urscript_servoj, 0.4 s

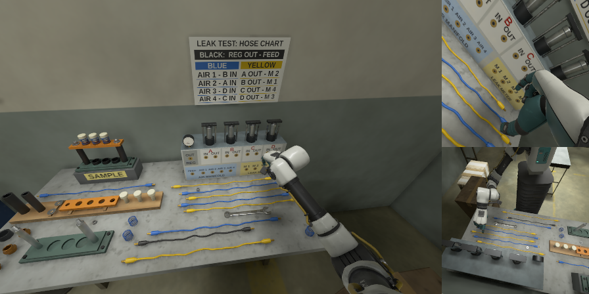R joints 13 43 108 25 -72 10, 513 -457 990, 15 -23 -96, 99 -2 16, 50, tips 15 2 124, 15 89 124, 6 44 75, -10 40 66, -21 39 60. Torso joints 378. Base. Head -22 33. Camera 83 -39 1498, 77 -31 -56, -38 -93 0
servoj([0.2305, 0.7462, 1.8822, 0.4339, -1.2615, 0.1679])
rq_move(123)
set_thumb([0.015, 0.002, 0.124])
set_index([0.015, 0.089, 0.124])
set_middle([0.006, 0.044, 0.075])
set_ring([-0.010, 0.040, 0.066])
set_little([-0.021, 0.039, 0.060])
set_torso([0.378])
set_base([0.000, 0.000, 0.0000])
set_head([-0.3847, 0.5779])

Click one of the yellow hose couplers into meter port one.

servoj([0.4889, 0.3508, 1.4042, -0.2003, -1.2429, -0.0155])
rq_move(193)
set_thumb([0.016, 0.021, 0.106])
set_index([0.016, 0.070, 0.108])
set_ring([-0.010, 0.041, 0.067])
set_little([-0.021, 0.040, 0.061])
set_base([0.000, 0.000, 0.0004])
